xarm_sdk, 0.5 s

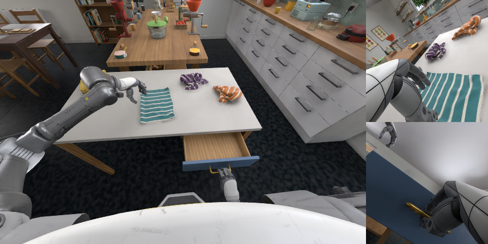R 302 -228 705, 83 1 -55, 55 0 83, 0, tips 17 43 133, 21 52 134, 4 48 133, -11 53 131. L 657 185 963, 15 -10 -98, -80 57 -18, 54, tips 13 -16 134, 25 -86 135, 7 -86 135, -12 -86 131. Base. Camera 129 -6 1413, 60 -5 -80, -9 -100 0
right.set_servo_cartesian([301.9, -227.7, 704.6, 123.6, -0.1, 90.5])
right.set_gripper_position(0)
right.move_thumb(17.3, 42.6, 133.2)
right.move_index(21.4, 52.4, 133.8)
right.move_middle(4.4, 48.1, 133.3)
right.move_ring(-11.3, 52.6, 130.7)
left.set_servo_cartesian([656.7, 184.7, 963.4, -169.8, 0.2, -125.2])
left.set_gripper_position(444)
left.move_thumb(12.8, -15.6, 134.2)
left.move_index(25.0, -86.0, 135.1)
left.move_middle(6.6, -86.0, 135.2)
left.move_ring(-11.7, -86.4, 131.1)
base.move(0.0, 0.0, 0.0)

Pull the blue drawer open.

right.set_servo_cartesian([285.3, -229.0, 706.0, 123.9, 0.0, 90.4])
right.move_thumb(21.3, 74.4, 117.2)
right.move_index(21.1, 37.5, 126.4)
right.move_middle(5.2, 42.6, 130.1)
right.move_ring(-11.1, 48.8, 128.8)
left.set_servo_cartesian([656.3, 184.5, 963.8, -169.8, 0.1, -125.2])
left.set_gripper_position(446)
left.move_thumb(12.3, -15.8, 134.2)
left.move_middle(6.9, -86.2, 135.5)
left.move_ring(-11.6, -87.2, 131.2)
